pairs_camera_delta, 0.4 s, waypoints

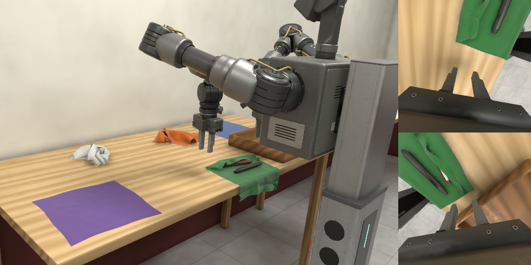R 259 13 1559, -6 96 28, -27 -29 92, 34. L 25 56 1358, -7 96 28, 71 25 -66, 34. Base. Camera 1346, 7 -96 -28

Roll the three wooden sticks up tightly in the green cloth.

R: position x=-16 y=+42 z=-1 rotation rx=+0.7 ry=-10.5 rz=-3.0 | L: position x=+28 y=+37 z=+34 | base forward=+0 left=+0 turn_left=+0.0
